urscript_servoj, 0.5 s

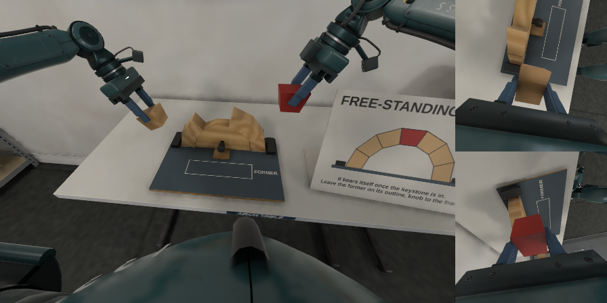R joints 110 37 -95 81 -58 81 -45, 522 -121 249, 0 42 -91, -100 1 0, 49. L joints 108 54 -107 77 124 -81 -71, 526 292 168, 0 -42 -91, -100 0 -1, 49. Torso joints 266. Base. Camera 110 8 453, 69 7 -72, 9 -100 0
servoj([1.9139, 0.6488, -1.6598, 1.4082, -1.0096, 1.4210, -0.7901]) # right
rq_move(140) # right
servoj([1.8801, 0.9497, -1.8627, 1.3468, 2.1603, -1.4151, -1.2360]) # left
rq_move(141) # left
set_torso([0.266])
set_base([0.000, 0.000, 0.0000])

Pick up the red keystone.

rq_move(163) # right
servoj([1.8800, 0.9504, -1.8623, 1.3463, 2.1610, -1.4152, -1.2371]) # left
rq_move(164) # left
set_base([0.003, 0.006, -0.0097])
